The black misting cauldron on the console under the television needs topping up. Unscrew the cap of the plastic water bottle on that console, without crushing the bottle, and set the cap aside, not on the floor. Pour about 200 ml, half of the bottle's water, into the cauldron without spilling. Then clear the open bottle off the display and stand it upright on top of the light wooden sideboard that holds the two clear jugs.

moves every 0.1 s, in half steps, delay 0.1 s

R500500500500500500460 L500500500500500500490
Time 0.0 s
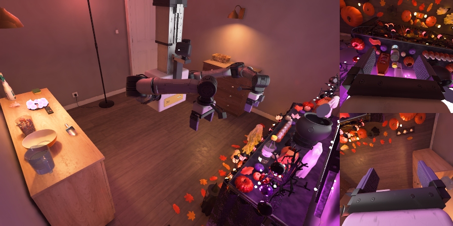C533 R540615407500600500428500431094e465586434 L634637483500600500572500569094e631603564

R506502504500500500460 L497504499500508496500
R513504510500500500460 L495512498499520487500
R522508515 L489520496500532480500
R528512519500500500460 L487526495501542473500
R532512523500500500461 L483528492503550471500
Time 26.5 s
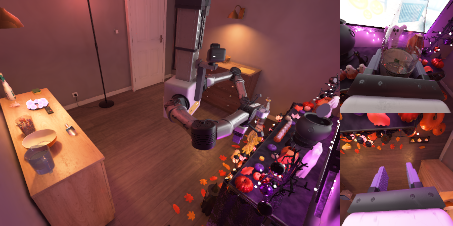C533 R604661435500600500438500421046e539613385 L678662506548500412412500452060e649632622

hold
hold
hold
B498501496
B494502490
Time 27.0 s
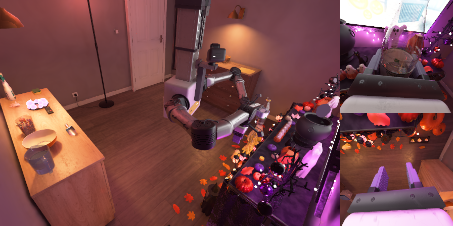C533 R604661435500600500438500421046e539613385 L678662506548500412412500452060e649632622

B489503483
B484505476
B480506469
B475506462
B470507456
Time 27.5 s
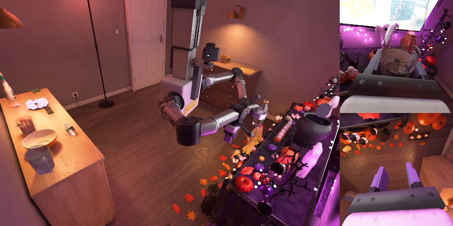C533 R590661436500600500432500427046e524613390 L670662499540500408408500460060e651632618

B465508450
B459507445
B454505440
B450504435
B445502430
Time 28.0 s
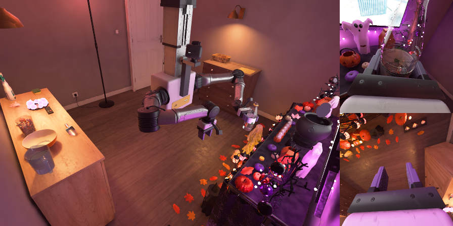C533 R557661439500600500419500441046e481613408 L647662487523500403403500477060e650632607

B441499427
B437496424
B435491421
B433487419
B432483417
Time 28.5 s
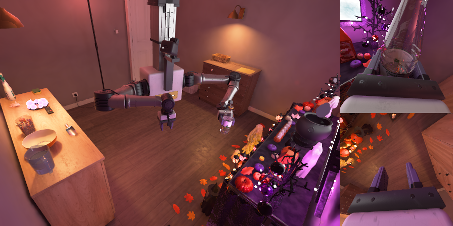C533 R495661457500600500405500469046e420613446 L596662475491500400400500509060e638632589

B432478417
B434473417
B437469418
B440467419
B444465421
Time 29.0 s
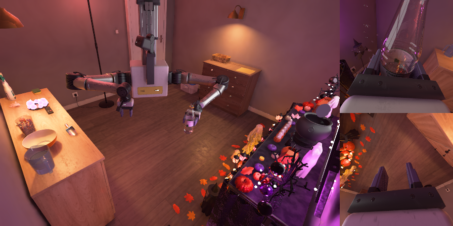C533 R430661488500600500400500500046e357613502 L531662473460500408408500540060e609632569

B448462422
B453461425
B459461429
B465462433
B469465437
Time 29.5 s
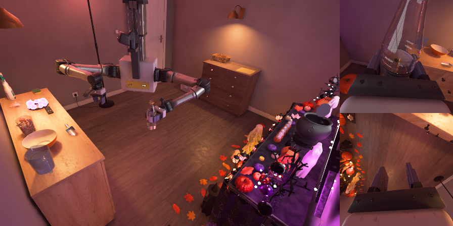C533 R376661525500600500404500528046e309613561 L468662482436500423423500564060e570632553

B474467442
B479469448
B483472454
B486476459
B489480466
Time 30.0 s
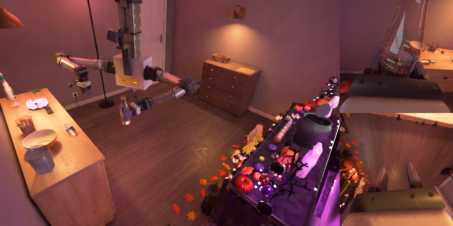C533 R344661552500600500411500546046e283613606 L427662493423500437437500577060e536632542

B492484473
B494488480
B497492486
B499497493
hold
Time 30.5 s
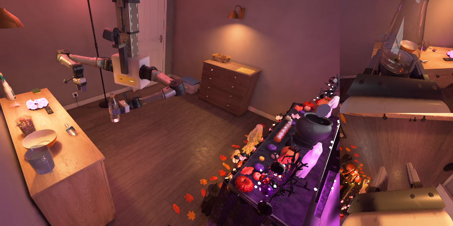C533 R329661567500600500416500555046e274613626 L405662500417500444444500583060e520632538

hold
hold
hold
hold
hold
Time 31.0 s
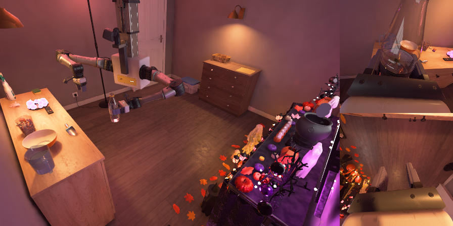C533 R329661567500600500416500555046e274613627 L406662499417500445445500583060e519632538

hold
L481506486500498500500
L459514472500496500500
L440522456500494500500
L427528447500492500500
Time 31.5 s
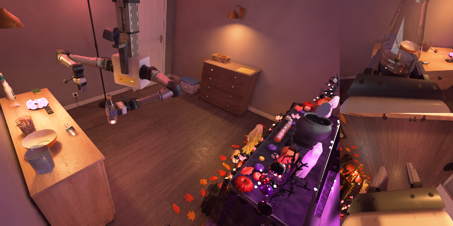C533 R329661567500600500416500555046e274613627 L400664495418500443443500582060e514633535

L422530445500490500500e399508454
L422532445500490500500
L421530443500490500500
L423532444502490499500
L423532444502490499500
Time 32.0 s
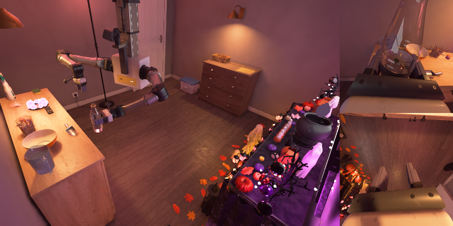C533 R329661567500600500416500555046e274613627 L378672480423499436436500577060e489637524

L423534444500490500500e403524488
L424536446500490500500e397528493
L425542448499492498500
L433554451500492500500
L445566458500492500500
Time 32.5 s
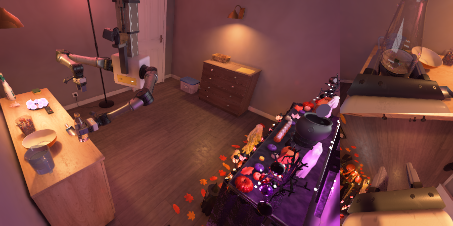C533 R329661567500600500416500555046e274612627 L359682466428500431431500572060e462645521

L468570477
L490568491
L501556497
L502540499
L500520500e493506503
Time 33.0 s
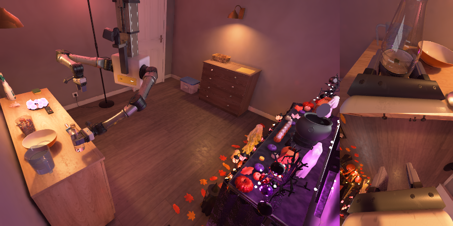C533 R329661567500600500416500555046e274612627 L352700461430499428428500570060e448660525

L500506500
hold
hold
hold
hold
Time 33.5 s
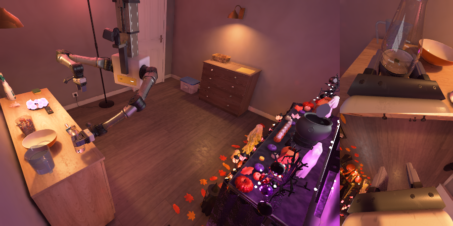C533 R329661567500600500416500555046e274612627 L352702461430500428428500570060e447661526

L499498498
L501498497
hold
hold
hold
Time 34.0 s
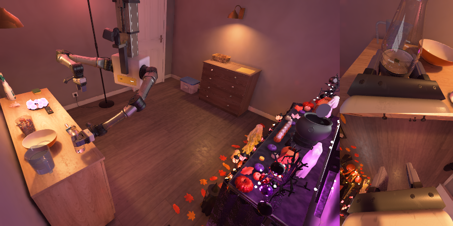C533 R329661567500600500416500555046e274612627 L352702460430500428428500570060e447661526

L499500498
L499506498
L500510500
L500512500
L500510500
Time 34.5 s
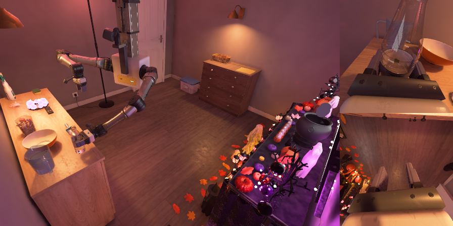C533 R329661567500600500416500555046e274612627 L352703460430500428428500570060e447662526

L498510501
L498510501
L500500500
hold
hold
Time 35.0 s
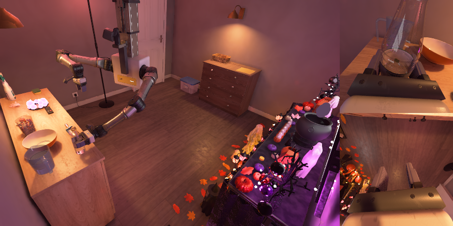C533 R329661567500600500416500555046e274612627 L352705460430500428428500570060e446663527

hold
hold
hold
L500500500500500500532
hold
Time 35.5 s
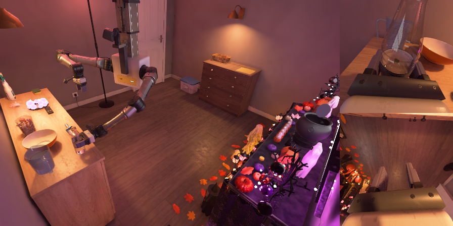C533 R329661567500600500416500555046e274612627 L352705460430500428428500570060e446664527

hold
hold
hold
hold
hold
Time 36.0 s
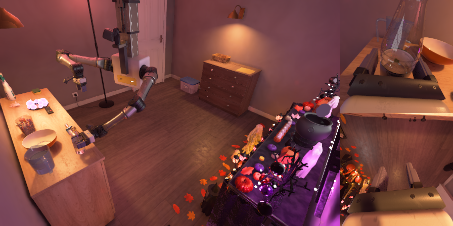C533 R329661567500600500416500555046e274612627 L352705460430500428428500570085e446663527

hold
L501500502
L513498514
L528496529
L547494543
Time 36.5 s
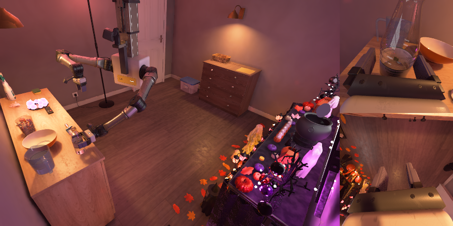C533 R329661567500600500416500555046e274612627 L353704463430500428428500570092e448663526

L557492556
L559480560e573470488
L553466558
L543460544
L535460535
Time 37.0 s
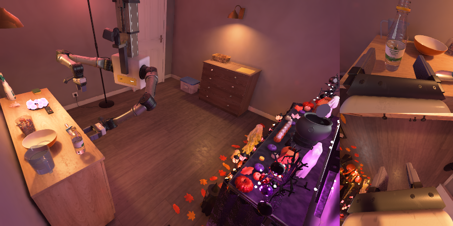C533 R329661567500600500416500555046e274613627 L368699477430500428428500570092e467657523

L525466526
L517474519
L509486511
L503494503
hold
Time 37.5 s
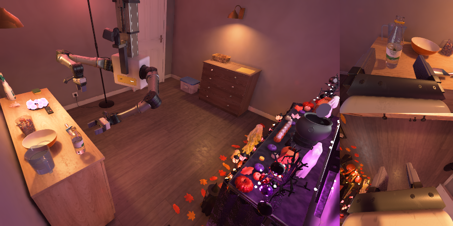C533 R329661567500600500416500555046e274612627 L373692483430500428428500570092e476651522

hold
hold
hold
hold
hold
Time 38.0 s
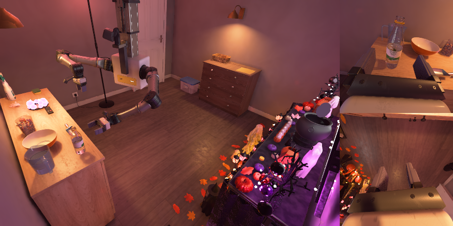C533 R329661567500600500416500555046e274612627 L373692483430500428428500570092e476651522

hold
hold
hold
hold
hold
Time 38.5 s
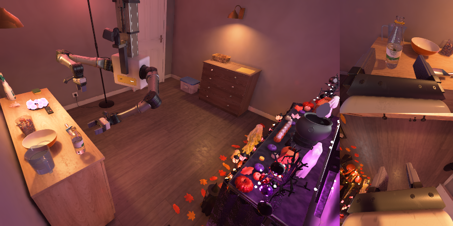C533 R329661567500600500416500555046e274612627 L373692483430500428428500570092e476651522

hold
hold
hold
hold
hold
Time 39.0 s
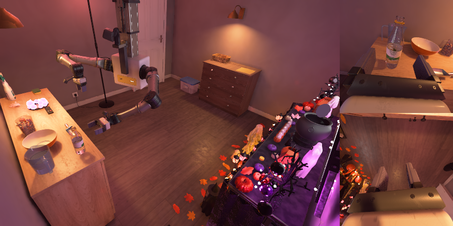C533 R329661567500600500416500555046e274612627 L373692483430500428428500570092e476651522

done
